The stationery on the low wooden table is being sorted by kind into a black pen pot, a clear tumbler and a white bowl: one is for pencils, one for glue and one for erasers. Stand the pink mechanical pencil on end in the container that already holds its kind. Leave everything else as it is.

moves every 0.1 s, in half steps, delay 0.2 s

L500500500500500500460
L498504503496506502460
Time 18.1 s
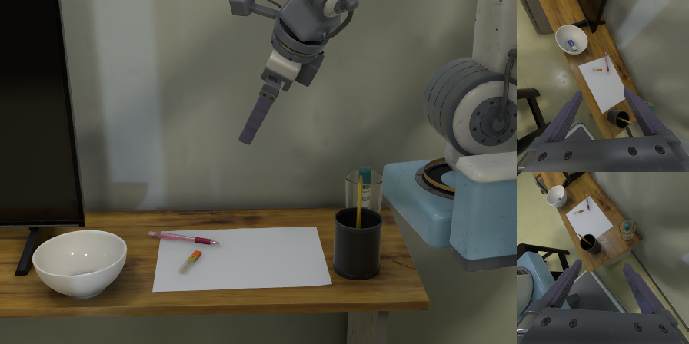C524 R589589526443582506552531580080e660487481 L501581485467581548532462587080e582488463

L495510509492514505477
L491520518484528511500
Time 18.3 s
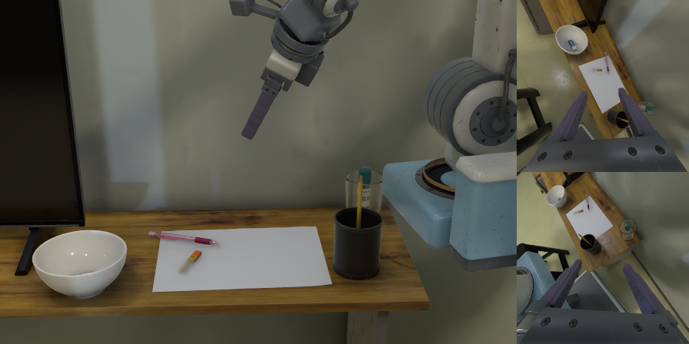C524 R589589526443582506552531580080e660487481 L501581485467581548532462587044e582488463

L487528525476542516500
L482538533469554521500
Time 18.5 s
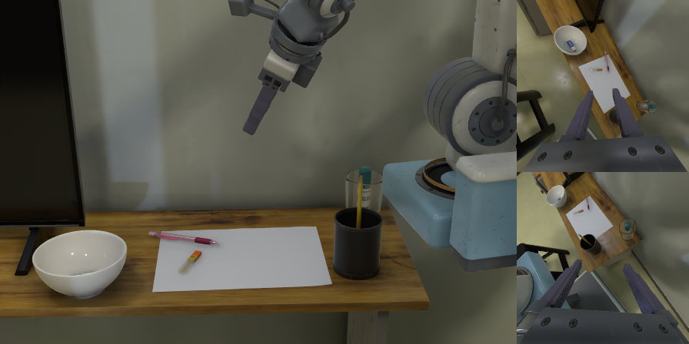C524 R589589526443582506552531580080e660487481 L501582486468582547537465586036e581488462

L479544539466562526500
L479550541463566529500
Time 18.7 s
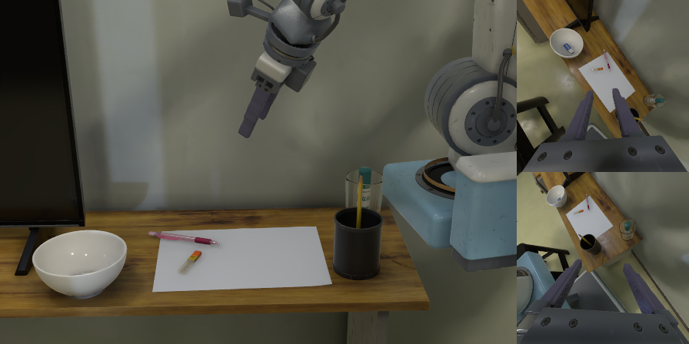C524 R589589526443582506552531580080e660487481 L500585489470584545550474582036e579487461

L481552542462566531500
L481554542462566531500
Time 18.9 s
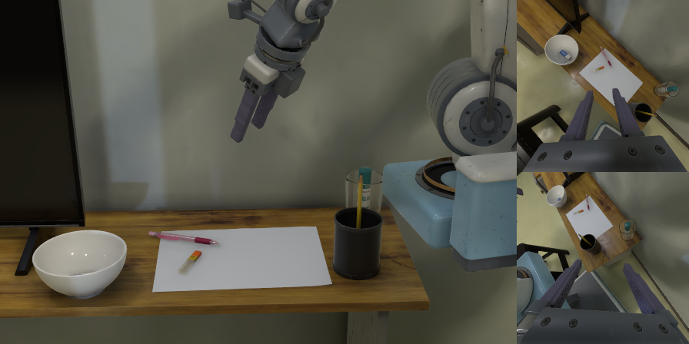C524 R589589526443582506552531580080e660487481 L498589492472587541567487573036e573487461

L481554542462566531500
L483554543462566531500
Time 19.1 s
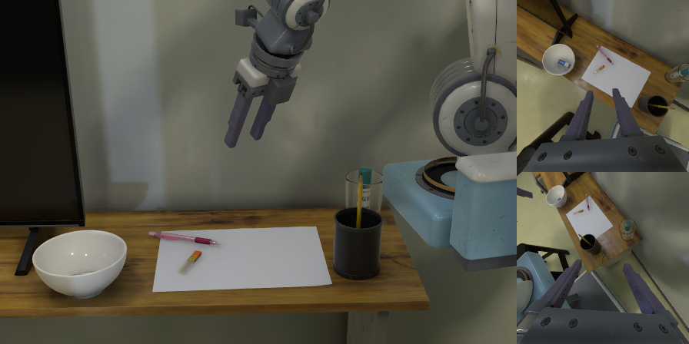C524 R589589526443582506552531580080e660487481 L496594496472589537581502558036e568487462

L483554543462566531500
L483554543461568530500
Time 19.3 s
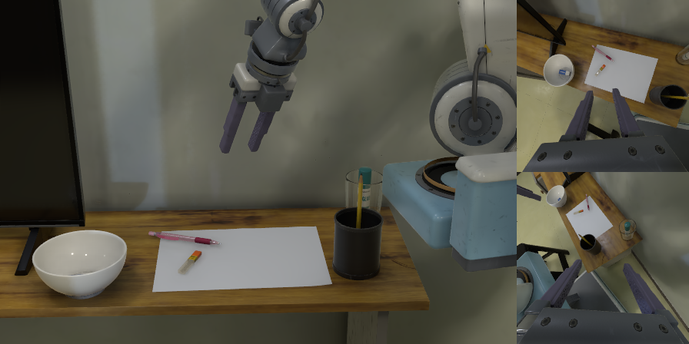C524 R589589526443582506552531580080e660487481 L494599500470590532591516539036e562488464

L483556543461568530500
L484556546461568530500
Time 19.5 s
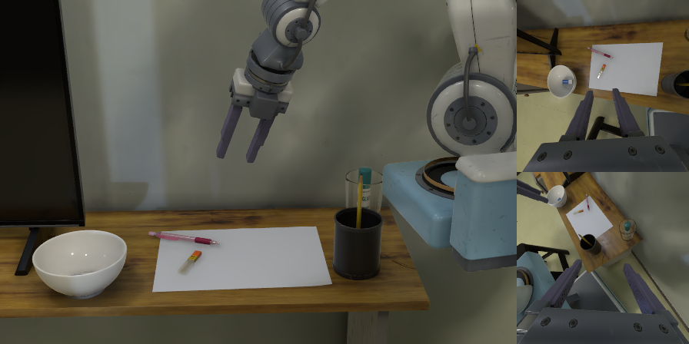C524 R589589526443582506552531580080e660487481 L493604504468591528594528517036e556488467

L484556546461568530500
L484556546461568530500
